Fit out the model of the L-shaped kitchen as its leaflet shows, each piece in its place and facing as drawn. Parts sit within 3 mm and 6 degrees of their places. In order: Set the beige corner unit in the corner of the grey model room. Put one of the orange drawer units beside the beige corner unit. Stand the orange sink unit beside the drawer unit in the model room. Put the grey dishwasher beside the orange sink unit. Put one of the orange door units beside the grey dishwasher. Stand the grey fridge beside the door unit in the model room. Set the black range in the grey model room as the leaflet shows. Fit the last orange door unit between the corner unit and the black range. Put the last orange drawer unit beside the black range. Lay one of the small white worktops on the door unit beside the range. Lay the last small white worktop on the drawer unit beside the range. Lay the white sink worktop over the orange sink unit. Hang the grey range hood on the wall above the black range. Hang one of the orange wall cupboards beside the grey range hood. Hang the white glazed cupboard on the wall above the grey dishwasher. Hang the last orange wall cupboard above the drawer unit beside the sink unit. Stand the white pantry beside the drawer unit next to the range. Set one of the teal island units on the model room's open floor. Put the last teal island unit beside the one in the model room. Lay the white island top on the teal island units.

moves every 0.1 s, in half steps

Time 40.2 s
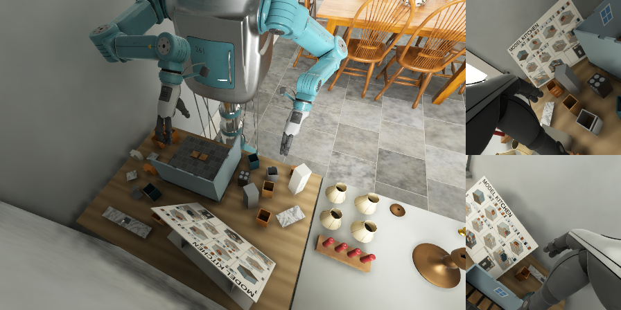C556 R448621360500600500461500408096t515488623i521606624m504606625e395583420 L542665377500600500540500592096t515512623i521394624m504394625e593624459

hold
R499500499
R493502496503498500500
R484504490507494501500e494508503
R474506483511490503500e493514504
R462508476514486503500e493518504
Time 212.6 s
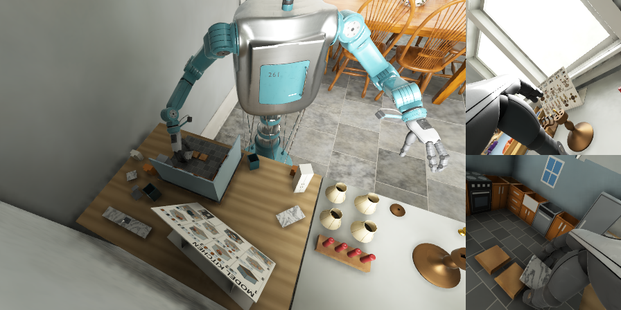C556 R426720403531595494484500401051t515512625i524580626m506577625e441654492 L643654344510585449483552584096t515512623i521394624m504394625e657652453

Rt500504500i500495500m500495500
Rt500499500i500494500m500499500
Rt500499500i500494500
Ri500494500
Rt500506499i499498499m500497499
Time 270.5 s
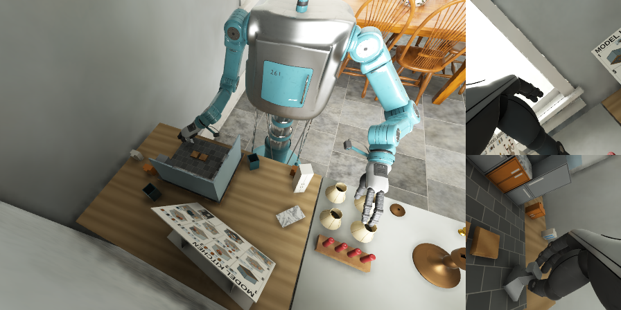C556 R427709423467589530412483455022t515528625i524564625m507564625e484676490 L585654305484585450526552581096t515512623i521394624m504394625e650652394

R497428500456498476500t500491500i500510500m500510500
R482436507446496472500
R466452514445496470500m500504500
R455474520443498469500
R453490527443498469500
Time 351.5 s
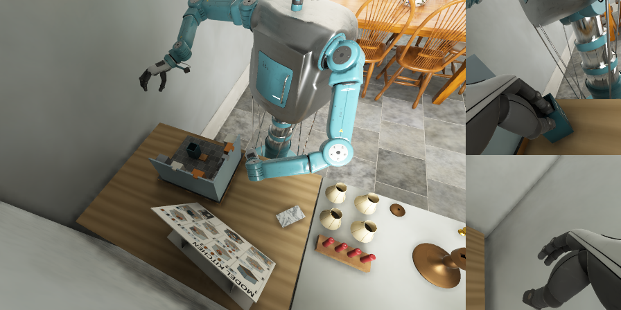C556 R394655455455585473427448456056t515511624i524582626m506582625e450609549 L512713384515597520531515406000t515462624i524449625m507448625e577650352

L500440500
L500408500
L500386500
L499374499e506452469
L500372500501500499500e500450469
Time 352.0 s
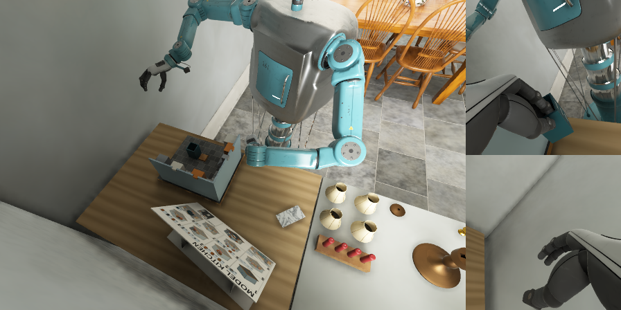C556 R394654455455585473427448456056t515511624i524582626m506582625e450609549 L512685384515597520531515406000t515462624i524449625m507448625e580642346

L497370500
L490372501
L475376503
L456384504501498499500
L426404506501488499500
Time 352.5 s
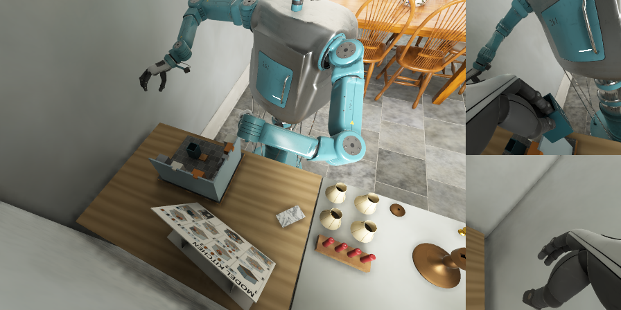C556 R394654455455585473427448456056t515511624i524582626m506582625e450609549 L505652384515597521533515407000t515462624i524449625m507448625e572630341

L401430509500478500500
L384464512501470501500e421474517
L377496513501464501500
L381530514499458501500
L391556519499456501500
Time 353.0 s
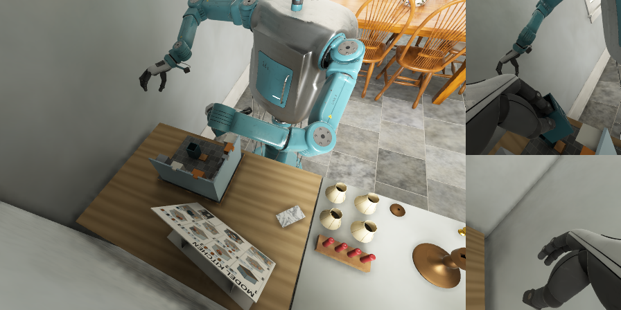C556 R394655455455585473427448456056t515511624i524582626m506582625e450609549 L474649388508597524560515421000t515462624i524449625m507448625e551625347

L408582521499456504500
L427604526499454504500
L446618526499454501500
L460626526499456501500
L466628526497460503500e510556530
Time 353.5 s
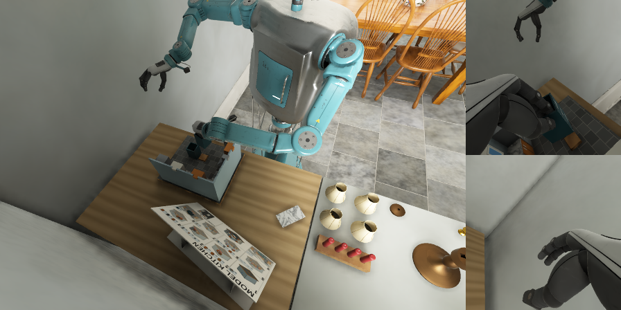C556 R394654455456585473427448456056t515511624i524582626m506582625e450609549 L458677395498597525586515451000t515462624i524449625m507448625e548637355

L470628524499462504500e507554533
L482618518500470503500
L492600511499480501500
L499560504499490501500
L501524501499496501500
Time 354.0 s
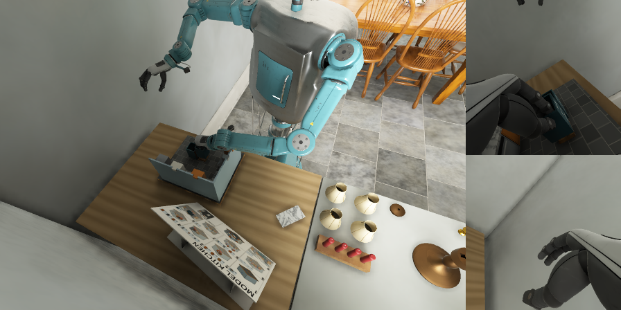C556 R394654455455585473427448456056t515511624i524582626m506582625e450609549 L454700398492597524594515469000t515462624i524449625m507448625e549648362

hold
hold
L496512501499500499500
L494524503t502487495i498506498
L492528506
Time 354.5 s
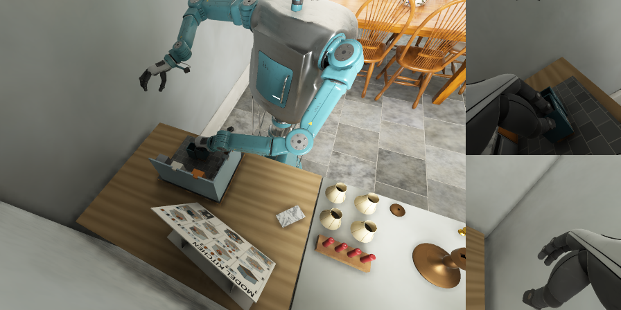C556 R394655455455585473427448456056t515511624i524582626m506582625e450609549 L453703399492597523594515469000t515461624i524448626m507448625e548649364

L489526506
L492518503
L497510500
L500508500
L500512500
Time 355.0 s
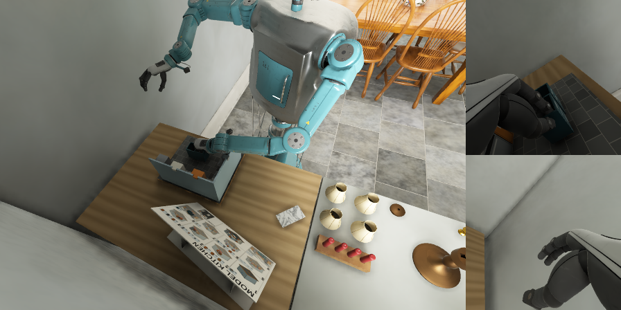C556 R394654455455585473427448456056t515511624i524582626m506582625e450609549 L451707399492597523594515469000t516461624i524448626m507448625e546651367

L500512500
L500510500
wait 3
Lt502490497i499505498m499505498
L500500500t501497499i500502499m500502499
Lt500501500i500499500m500499500
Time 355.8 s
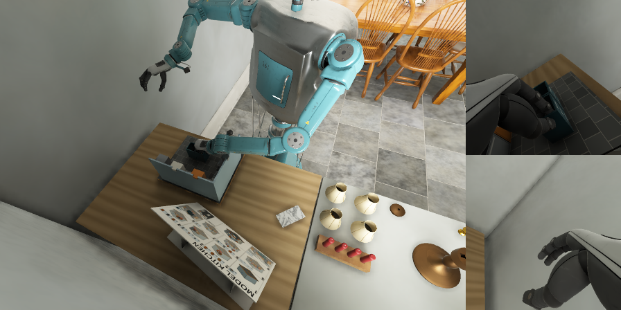C556 R394654455455585473427448456056t515511624i524582626m506582625e450609549 L451709399492597523594515469000t516462624i524449626m507448625e546651367

L499494499t500501500i500498500m500498500
L497470497t500501500i500498500m500498500
L497442494499494499500t500502500i500497500m500497500
L499408496499482499500t500505500i499493500m500493500
L500384497497470497500t500511500i500487500m500488500
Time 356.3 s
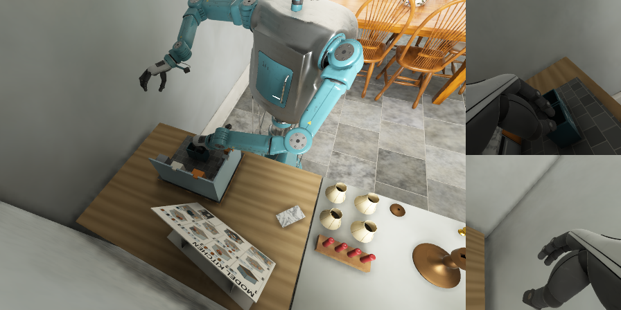C556 R394655455456585473427448456056t515511624i524582626m506582625e450609549 L451697399492597522596514474007t515465624i524444625m507443625e547648363

L503372494497462497500t500516500i500483500m500484500
L510372484497456497500t500518500i500481500m500483500
L528388460497454497500t500519500i500482500m500482500
L545410432497452497500t500519500i500482500m500482500
L559442409497450494500t500518500i500483500m500483500e545476457
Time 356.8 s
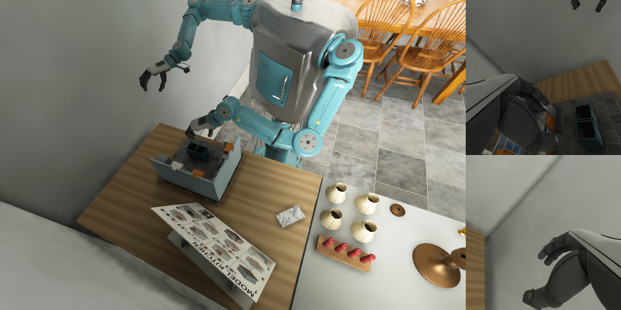C556 R394655455456585473427448456056t515511624i524582626m506582625e450609549 L456666390486598514598512513059t515491624i524417626m507417625e551641355

L568468395497448494500t500511500e558480459
L573490392497446494500t500504500e566490464
L579506395499446493500e568496472
L586516399499444493500
L593524406499444493500
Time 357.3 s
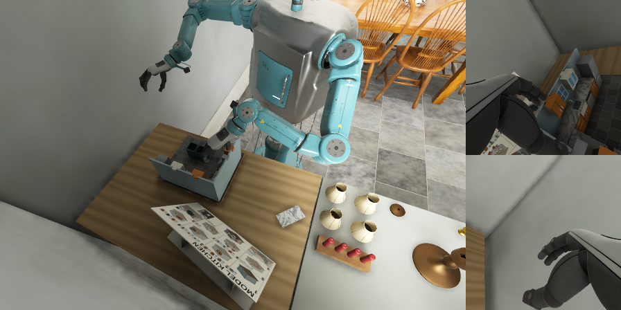C556 R394655455456585473427448456056t515511624i524582626m506582625e450609549 L474663364486599506583509554080t515501624i524406626m507406625e568638346

L597530416499444493500
L602536423500444492500
L607542432500444492500e574496494
L610546437501444493500e574494497
L612550445501444493500e572494501
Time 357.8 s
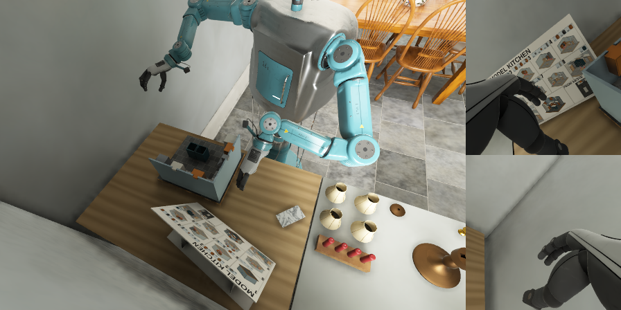C556 R394654455456585473427448456056t515511624i524582626m506582625e450609549 L504672341491600498541505591080t515500624i524406626m507406625e588638344

L610552449503446492500
L610554452503448494500
L610560454503450494500
L609564456503452494500
L600572459504452496500
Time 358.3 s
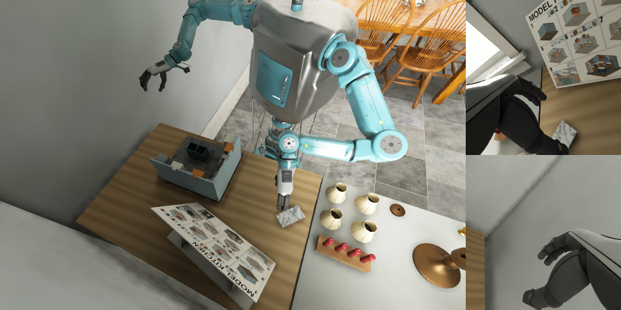C556 R394654455456585473427448456056t515511624i524583626m506582625e450609549 L534688328496600498494502600080t515500624i524406626m507406625e607635346

L582588466504454496500
L559604474503460497500e503526514
L530608487503468497500e483542517
L510596496500476497500
L501558501500488497500
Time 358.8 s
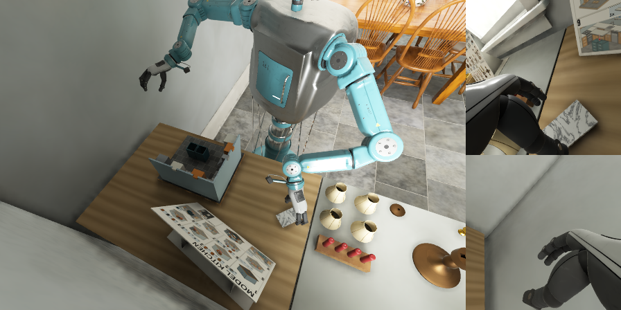C556 R394654455455585473427448456056t515511624i524582626m506582625e450609549 L547713322499600500461499592080t515500624i524406626m507406625e607642350

hold
hold
hold
hold
L497526500t500498500i500502500m500503500
L497548500t500495500i500504500m500505500
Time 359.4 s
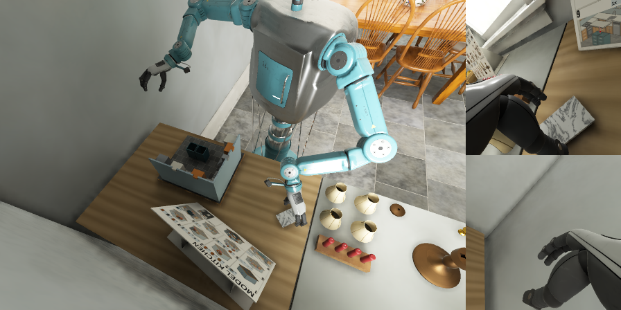C556 R394654455455585473427448456056t515511624i524582626m506582625e450609549 L547718322500600500460500592079t515500624i524406626m507406625e606645351

L499550501
L500536500499498501500t500496500i500504500m500505500
L501520501t500496500i500504500m500505500
L501506501500500500500t500496500i500504500m500505500
L500500500t500496500i500504500m500505500
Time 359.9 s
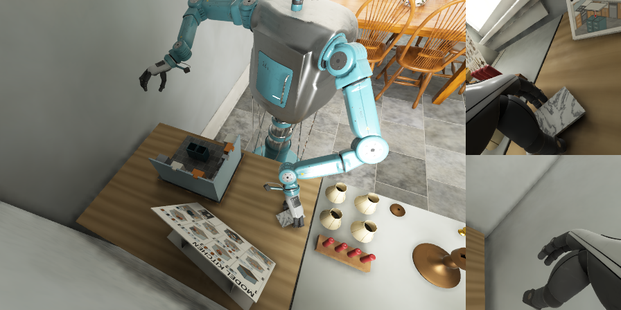C556 R394654455455585473427448456056t515511624i524582626m506582625e450609549 L547726323500600500459500591065t515494624i524413626m507415625e604649354

Lt500496500i500504500m500505500
Lt500496500i500504500m500505500
Lt500496500i500504500m500505500
Lt500501500i500504500m499500500
Li500505500
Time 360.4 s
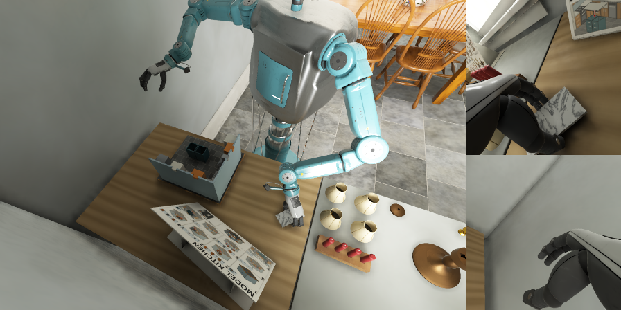C556 R394654455455585473427448456056t515511624i524582626m506582625e450609549 L547726323500600500459500591056t516490625i524419626m507420625e604649354

Li500505500m500499500
Lt500499500i500500499m500501500
Lt500492500i500501500m500503500
Lt500487499i500503500m500506499
Lt501486499i499506500m500506499
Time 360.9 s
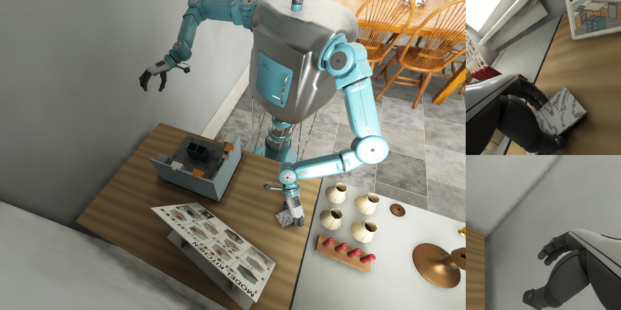C556 R394654455455585473427448456056t515511624i524582626m506582625e450609549 L547726323500600500459500591055t515489625i524420626m506420625e604649354

Lm500507498
Lt501487499i499509499m500509498
hold
Lt500486499m500508499
hold
hold
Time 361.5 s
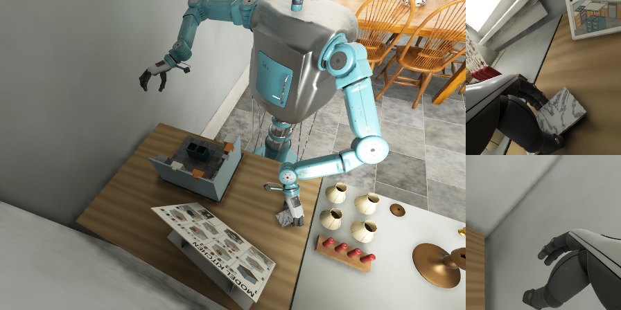C556 R394654455455585473427448456056t515511624i524582626m506582625e450609549 L547726323500600500459500591053t515489625i523421626m506421625e604649354

L500498500
L500496500
L500494500
L500490500
L500486500
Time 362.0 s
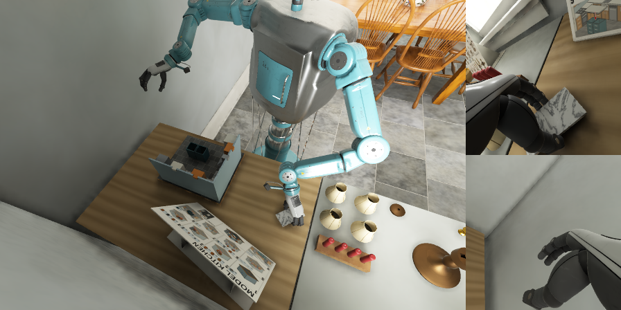C556 R394654455455585473427448456056t515511624i524582626m506582625e450609549 L547724323500600500459500591053t515489625i523421626m506421625e604648353

L500482500
L500480500
L500472500
L500448500
L499422499e515462479
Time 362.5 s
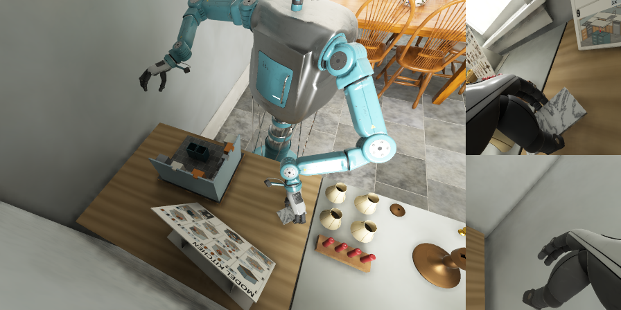C556 R394654455455585473427448456056t515511624i524582626m506582625e450609549 L547714323499600500459500591053t515489625i523421626m506421625e606645352

L500408500e515454476
L501404501497500503500
L501404501492500511500
L503404503486500520500
L506408503482500524500
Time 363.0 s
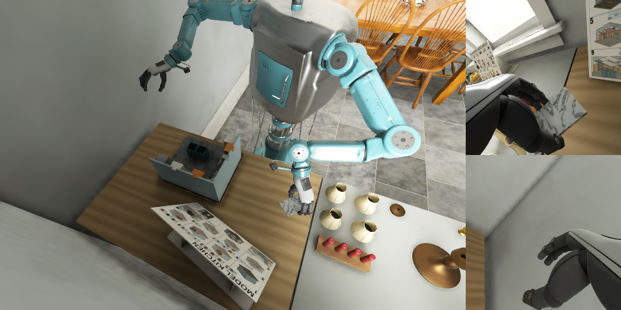C556 R394655455455585473427448456056t515511624i524582626m506582625e450609549 L547689323489599492459503591053t515489625i523421626m506421625e613632347

L504410504482500524500
L503410503482500524500
L501414501485500521500
L501448501492500514500
L500482500
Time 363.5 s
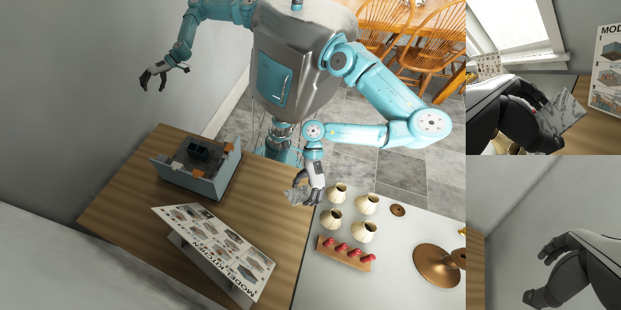C556 R394654456455585473427448456056t515511624i524582626m506582625e450609549 L547669323472594480459507591053t515489625i523421626m506421625e621616346

hold
hold
hold
B499501493
B497504479
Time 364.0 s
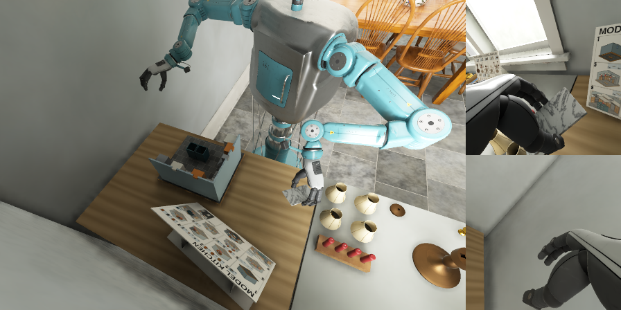C556 R394655458455585473426448457056t515511624i524583626m506582625e451609550 L545669323472594480460507591053t515489625i523421626m506421625e621616345

B495507465
B494509453
Lt502485498i500507499 B493511443
B491512435
B491513431
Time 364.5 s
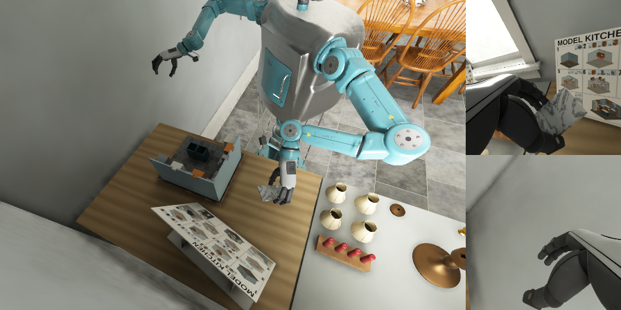C556 R403655490450585483419448474056t515511624i524582626m506582625e475609566 L522670326468594487480507598053t516489624i524421625m506421625e602616333

B491514429
B491513431
B492512436
B493511443
B494509453
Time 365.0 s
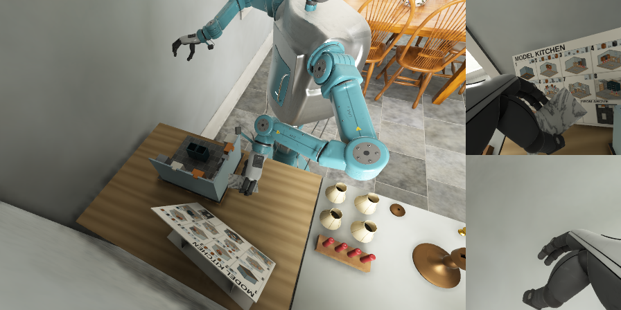C556 R422654524448585496415448494056t515511624i524582626m506582625e512609581 L496669336466594495505507600053t516489624i524421625m506421625e575616323

B495506465
B497504479
hold
L500500500
hold
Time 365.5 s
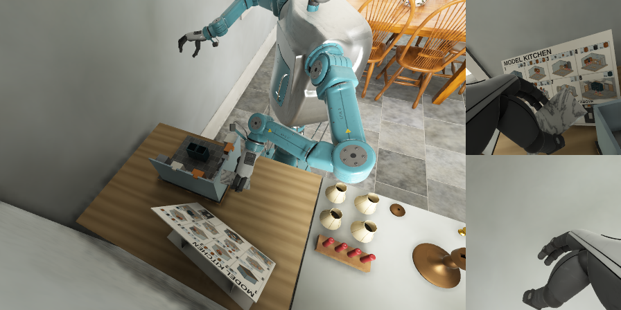C556 R426655531448585499415448499056t515511624i524582626m506582625e522609583 L491669339466594497510507599053t516489624i524421625m506421625e567616321

Lt500486499
hold
hold
L496500501
L477496517499504499500
L452490534499508499500
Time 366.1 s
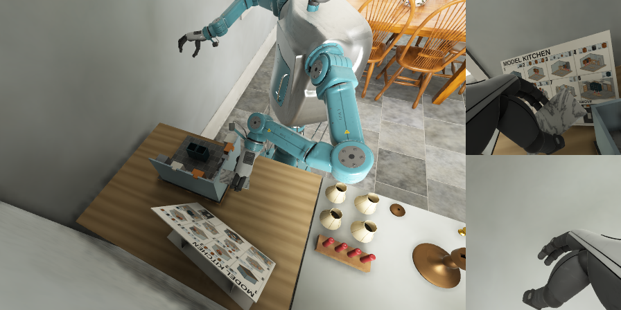C556 R427654531448585499415448499056t515511624i524583626m506582625e522609583 L490669340466594497511507599053t516489624i524421625m506421625e565619322

L425486553497512503500
L408484567493516507500
L401486577487520513500
L401490582484520516500e408554558
L406502589484520510500e407540565
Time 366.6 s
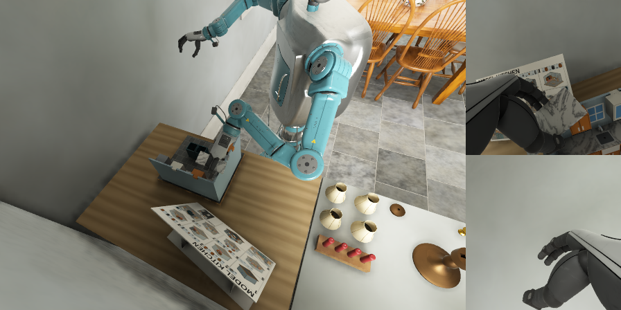C556 R427654531448585499415448499056t515511624i524582626m506582625e522609583 L466666358459591495525516595053t516489624i524421625m506421625e543640335

L413516594486518500500e408534575
L422534598490514487500e410530585
L432550599497512475500e414522592
L444566599504508465500e422516598
L456576598508502460500e434510603
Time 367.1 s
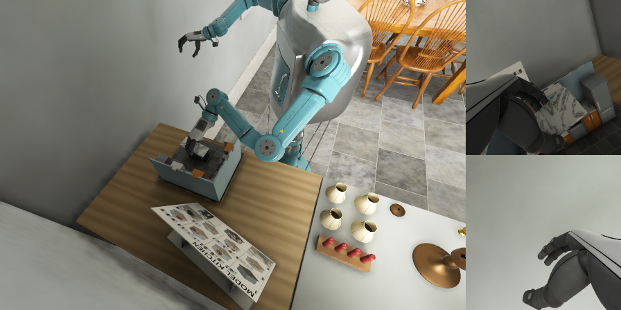C556 R426655531448585499415448499056t515511624i524582626m506582625e522609583 L446676384473596494539517590053t516489624i524421625m506421625e520647358

L465584595511500460500
L468588586510500465500
L478590559507500476500
L489586531504500487500
L499556510
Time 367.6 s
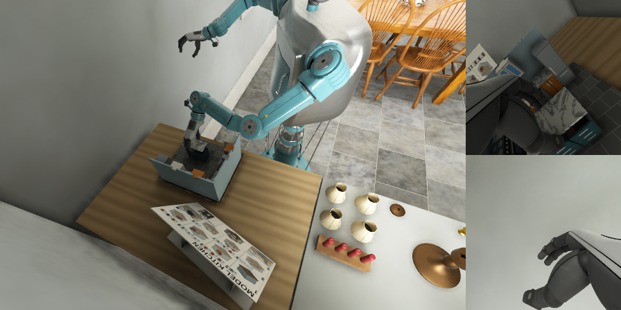C556 R426655531448585499415448499056t515511624i524582626m506582625e522609583 L440699403500600500542500591053t516489624i524421625m506421625e510649383

hold
hold
hold
L500512497501500501500
L501522496501502501500
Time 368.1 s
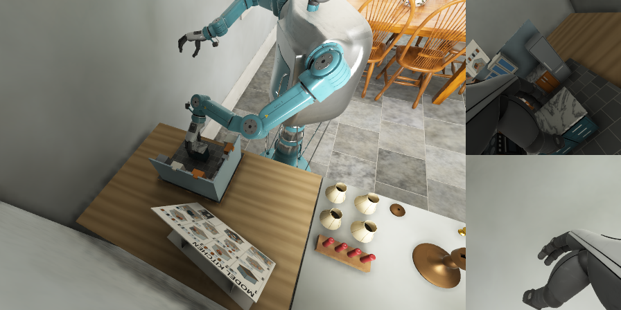C556 R426654531448585499415448499056t515511624i524582626m506582625e522609583 L440702403500600500542500591053t516489624i524421625m506421625e511650383

L500522497
L500516500
hold
hold
hold
Lt500489500i499505500m500505499
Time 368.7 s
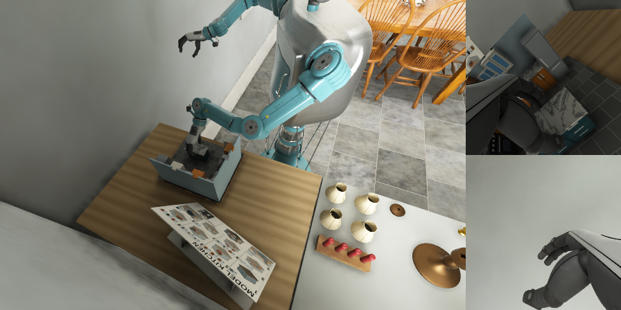C556 R427654531448585499415448499056t515511624i524582626m506582625e522609583 L441706403500600501542500591054t516490625i524421626m506421626e512651384

L500500500t500496500i500502500m500502500
L500498500t500501500i500499500m500499500
Lt500501500i500499500m500499500
L500498500t500502500i500498500m500498500
L500492500t500502500i500497500m500498500
L501470499499500504500t500505500i500493500m500493500
L501448496499500510500t500503500e500492472
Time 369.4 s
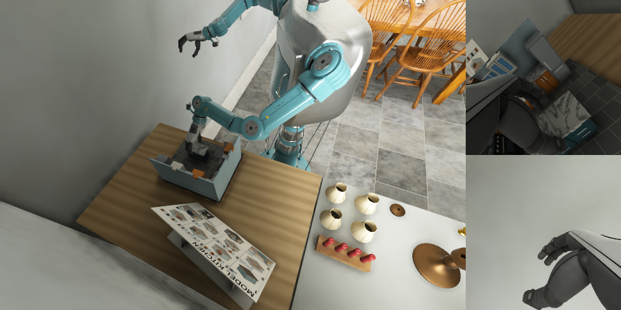C556 R426655531448585499415448499056t515511624i524582626m506582625e522609583 L441701403497600500542501591064t516494625i524415626m507416626e512651382

L504434487497500523500t500501500e507494453
L508428475496500533500
L511432466496500538500
L511436460496500538500t499499500
L511440458496500538500
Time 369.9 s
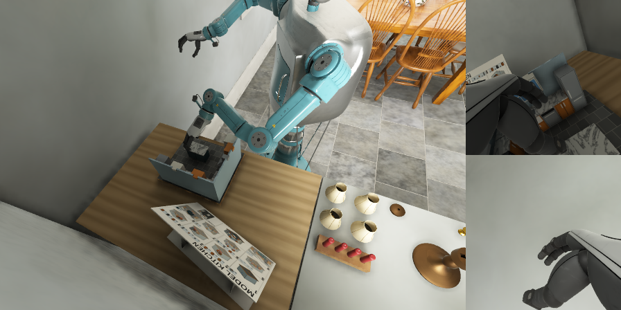C556 R427654531448585499415448499056t515511624i524582626m506582625e522609583 L442683395467594497540517590067t515494625i524413626m507413626e517650368

L510440456496500538500
L510442456496500535500
L508444460496498533500e525486452
L506464475497498520500
hold
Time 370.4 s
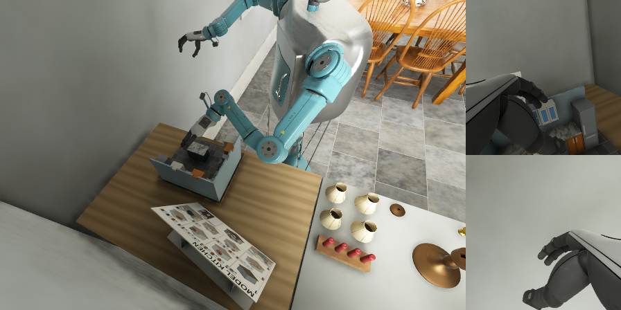C556 R427654531448585499415448499056t515511624i524582626m506582625e522609583 L443670385443582494533529590066t515494625i524413626m507413626e524648355

hold
hold
hold
hold
hold
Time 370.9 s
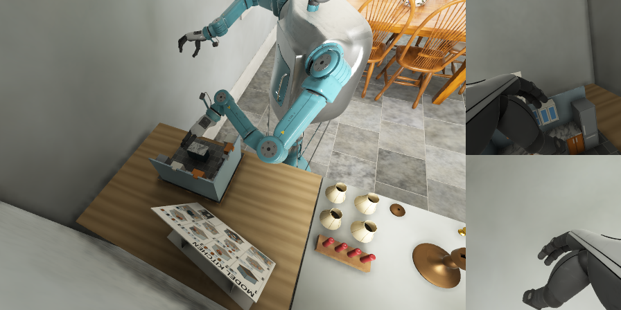C556 R427654531448585499415448499056t515511624i524582626m506582625e522609583 L443670386444582494533529590066t515494625i524413626m507413626e524648355

hold
hold
hold
hold
hold
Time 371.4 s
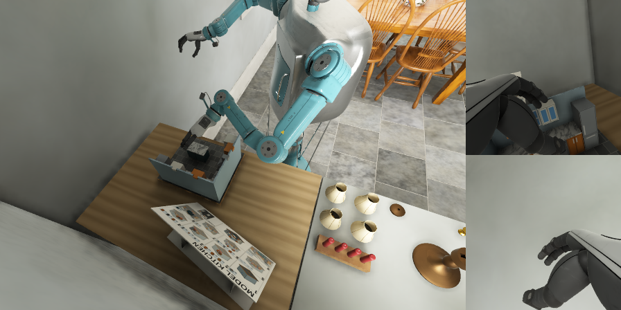C556 R427654531448585499415448499056t515511624i524582626m506582625e522609583 L443670386444582494533529590066t515494625i524413626m507413626e524648355

done
